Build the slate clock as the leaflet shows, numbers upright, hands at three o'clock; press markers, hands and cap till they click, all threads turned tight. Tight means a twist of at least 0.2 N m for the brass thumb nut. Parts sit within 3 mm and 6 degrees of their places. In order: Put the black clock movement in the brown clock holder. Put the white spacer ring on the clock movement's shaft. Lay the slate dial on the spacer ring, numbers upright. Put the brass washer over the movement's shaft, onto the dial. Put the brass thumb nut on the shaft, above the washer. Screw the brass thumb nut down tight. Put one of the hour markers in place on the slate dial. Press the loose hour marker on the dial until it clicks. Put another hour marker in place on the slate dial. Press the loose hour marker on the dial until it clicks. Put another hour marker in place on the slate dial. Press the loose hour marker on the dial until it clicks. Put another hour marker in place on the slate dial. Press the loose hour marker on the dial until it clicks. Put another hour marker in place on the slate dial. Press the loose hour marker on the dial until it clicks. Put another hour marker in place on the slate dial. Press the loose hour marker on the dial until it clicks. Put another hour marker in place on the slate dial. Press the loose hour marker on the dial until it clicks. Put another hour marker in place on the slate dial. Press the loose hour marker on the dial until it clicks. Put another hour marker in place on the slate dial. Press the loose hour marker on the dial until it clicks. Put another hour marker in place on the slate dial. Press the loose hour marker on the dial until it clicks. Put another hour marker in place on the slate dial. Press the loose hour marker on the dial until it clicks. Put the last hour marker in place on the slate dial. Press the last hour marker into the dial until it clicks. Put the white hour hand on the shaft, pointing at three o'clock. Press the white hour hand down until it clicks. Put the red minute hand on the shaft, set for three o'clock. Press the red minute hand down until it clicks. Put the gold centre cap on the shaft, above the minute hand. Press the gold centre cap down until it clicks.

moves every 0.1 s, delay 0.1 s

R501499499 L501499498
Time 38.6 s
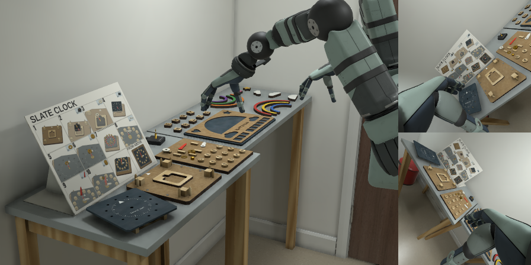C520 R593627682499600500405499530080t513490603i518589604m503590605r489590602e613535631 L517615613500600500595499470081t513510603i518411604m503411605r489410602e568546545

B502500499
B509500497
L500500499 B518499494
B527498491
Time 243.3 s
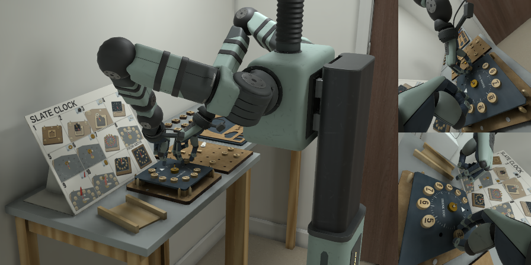C520 R489672663500600500402500480016t513525604i520553606m506554605r491535549e540572710 L474664633500600500485500401000t518463567i515460605m505464562r492466555e456569558

R500501500499502500500
R499502501499503500500
R500503501500503500500
R501504500
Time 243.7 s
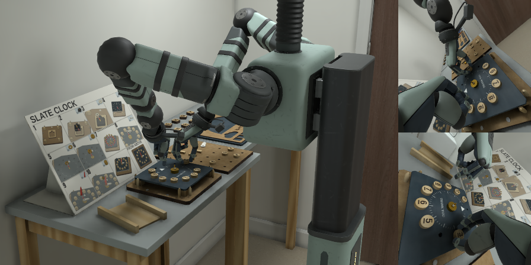C520 R489672664500600499401500483016t513525604i520553606m506554605r491535549e539572710 L474664633500600500485500401000t518463567i515460605m505464562r492466555e456569558

hold
hold
R501500499
hold
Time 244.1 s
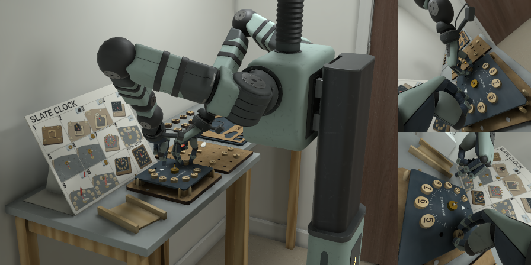C520 R489673664500600500401500484016t513525604i520553606m506554605r491535549e539573710 L474664633500600500485500401000t518463567i515460605m505464562r492466555e456569558

hold
R501501499e501504502
R501502499t500505499i500497499m499498499
Rt500502500i500499500m500499500
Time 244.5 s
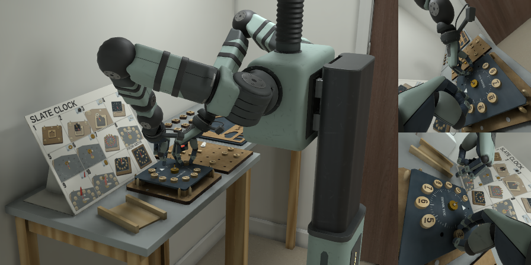C520 R489674663500600500401500484016t513525604i520553606m506554605r491535549e539574710 L474664633500600500485500401000t518463567i515460605m505464562r492466555e456569558

Rt500499500i500501500m500501500
hold
Rt500499500i500502500m500501500
Rm500502500
Rt500497500i500505500m500504500
Rt501496500i500506500m500505500
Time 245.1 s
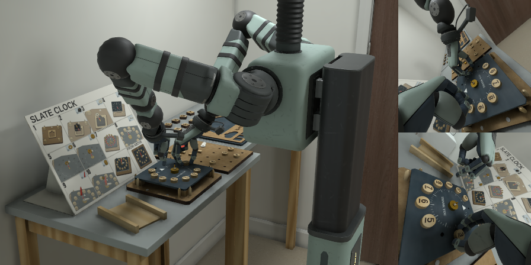C520 R489674663500600500401500484018t512523604i520554605m505555605r491535549e539574711 L474664633500600500485500401000t518463567i515460605m505464562r492466555e456569558

Rt501495500
Ri500504500
Rt500497500
R500496500i500503501m501501501
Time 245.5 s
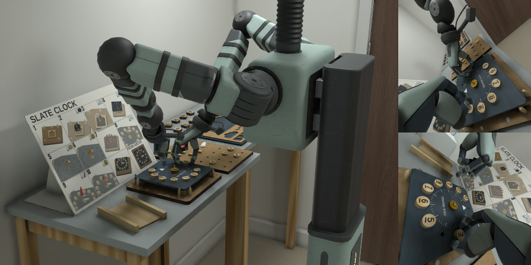C520 R489674663500600500401500484026t513519604i520558605m505559605r491535549e539574711 L474664633500600500485500401000t518463567i515460605m505464562r492466555e456569558

R500492500t500496500i499505501m501504501r500499502
R501487500t500499500i500502500m500502500r500499504
R503483501i500499499r500499504 L502499500
R509481505t500501500m499499499r500499504 L505499506
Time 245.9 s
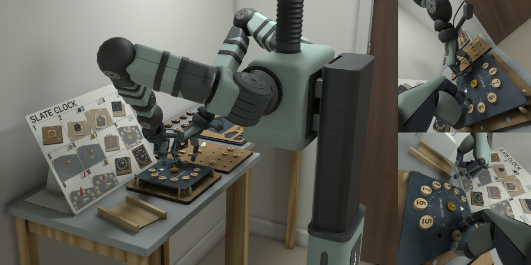C520 R489671664500600500401500484033t513516604i519563606m506562606r491534551e540572710 L474664633500600500485500401000t518463567i515460605m505464562r492466555e456569558

R516483511500501500500t500501500i500499500 L508499514
R526489520 L512499522
R534495526500501500500r500500501 L516499527e502504528
R537502528500502500500 L520499534e504506534
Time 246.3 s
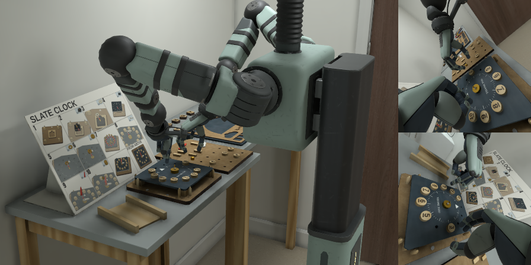C520 R495664669500600500401500485031t513518604i520561605m505561605r491533555e551567714 L477664639500600500485500401000t518463567i515460605m505464562r492466555e457568564

R535508525 L522500539
R525515517500501499500 L521500537
R514521509500501499500e517521507 L518501532
R505521503 L513505523
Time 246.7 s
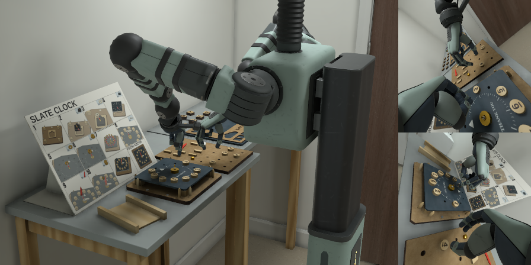C520 R509668680500600499401500487031t513518604i520561605m505561605r491533555e573573721 L486664655500600499485499401000t518463567i515460605m505464562r492466555e460570581

R501517500501501500500 L509507515
R501509499 L504504507
R501503499500501500500
hold
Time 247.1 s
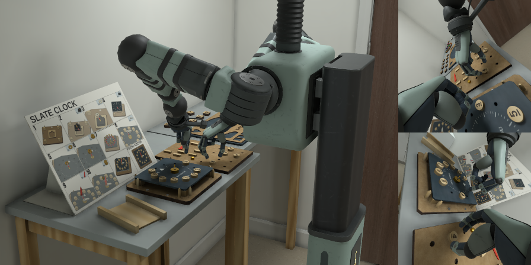C520 R511675681500600500401500488031t513518604i520561605m505561605r491533555e573580723 L490666663500600500485500401000t518463567i515460605m505464562r492466555e463573589

hold
hold
hold
R500499498
L500499498
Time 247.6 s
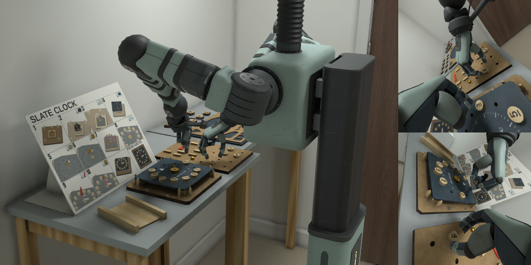C520 R511675681500600500401500489031t513518604i520561605m505561605r491533555e573580723 L490666663500600500485500401000t518463567i515460605m505464562r492466555e463573589

R500499498
L500500498
hold
hold
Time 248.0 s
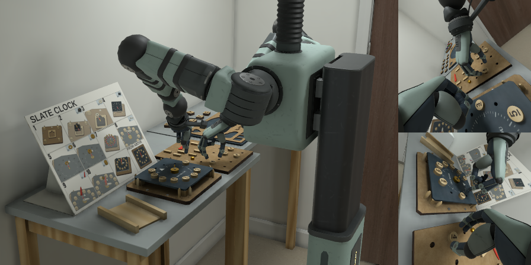C520 R510675681500600500401500489031t513518604i520561605m505561605r491533555e573580723 L490666663500600500485500401000t518463567i515460605m505464562r492466555e463573589

R500505499 L500509498
R500510499501500501500 L500518498
R500510499 L500518499
R501508499 L501512499
